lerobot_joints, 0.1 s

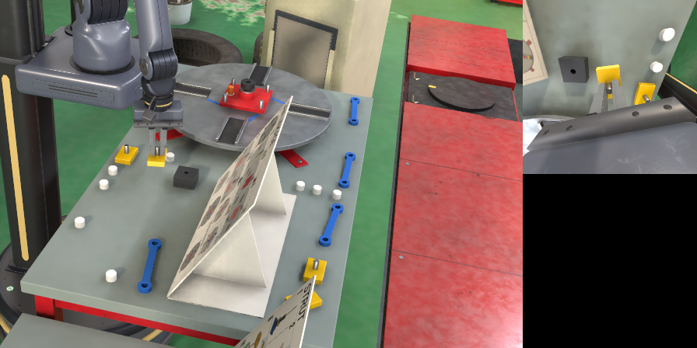R joints 45 43 119 1 18 23, 276 -213 74, 0 0 -100, -93 -36 0, 11. Torso joints 584. Base. Camera 710 -1619 1011, -11 82 -56, 98 19 9
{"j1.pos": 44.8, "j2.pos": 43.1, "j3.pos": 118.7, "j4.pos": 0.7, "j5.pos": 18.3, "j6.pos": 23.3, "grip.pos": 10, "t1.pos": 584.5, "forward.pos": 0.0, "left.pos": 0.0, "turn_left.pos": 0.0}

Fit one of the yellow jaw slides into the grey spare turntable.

{"j1.pos": 42.6, "j2.pos": 41.6, "j3.pos": 119.3, "j4.pos": 0.9, "j5.pos": 18.9, "j6.pos": 25.5, "grip.pos": 0, "t1.pos": 584.6, "forward.pos": 0.0, "left.pos": 0.0, "turn_left.pos": 0.0}
